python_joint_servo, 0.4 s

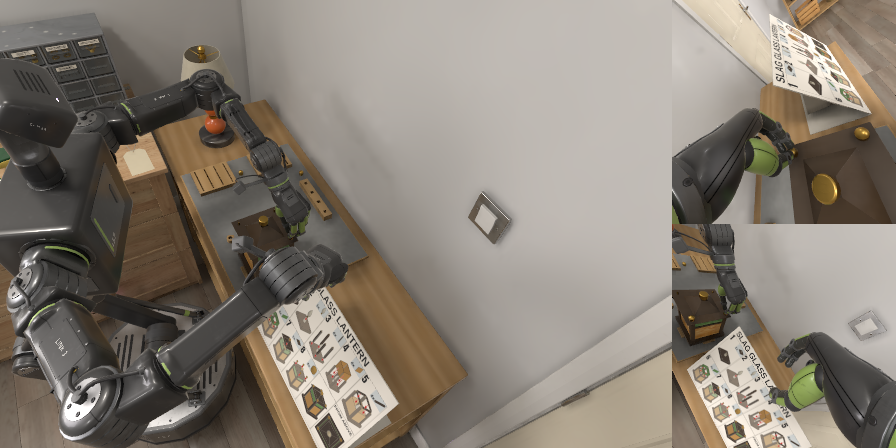R joints 121 55 -99 82 -61 74 159, 523 -262 433, 0 1 -100, 65 76 1, 41, tips 15 19 124, 24 75 126, 6 75 125, -10 41 66, -22 39 59. L joints 92 35 -96 100 82 -49 14, 505 32 217, 1 1 -100, -58 82 0, 0, tips 16 -40 123, 23 -54 125, 6 -55 124, -10 -40 65, -22 -39 59. Torso joints 432. Base. Camera 443 -654 1130, 17 60 -78, 98 -17 8
right.servo_j([2.109, 0.958, -1.722, 1.436, -1.066, 1.288, 2.782])
right.gripper.move(0.041)
right.move_thumb(0.015, 0.019, 0.124)
right.move_index(0.024, 0.075, 0.126)
right.move_middle(0.006, 0.075, 0.125)
right.move_ring(-0.010, 0.041, 0.066)
right.move_little(-0.022, 0.039, 0.059)
left.servo_j([1.611, 0.603, -1.677, 1.748, 1.424, -0.852, 0.253])
left.gripper.move(0.000)
left.move_thumb(0.016, -0.040, 0.123)
left.move_index(0.023, -0.054, 0.125)
left.move_middle(0.006, -0.055, 0.124)
left.move_ring(-0.010, -0.040, 0.065)
left.move_little(-0.022, -0.039, 0.059)
torso.move(0.432)
base.move(0.000, 0.000, 0.000)

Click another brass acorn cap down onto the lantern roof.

right.move_thumb(0.014, 0.019, 0.124)
right.move_little(-0.021, 0.039, 0.058)
left.servo_j([1.605, 0.601, -1.679, 1.746, 1.416, -0.847, 0.255])
left.move_thumb(0.016, -0.043, 0.122)
left.move_index(0.022, -0.052, 0.124)
left.move_middle(0.006, -0.053, 0.124)
left.move_ring(-0.010, -0.040, 0.062)
left.move_little(-0.020, -0.039, 0.056)
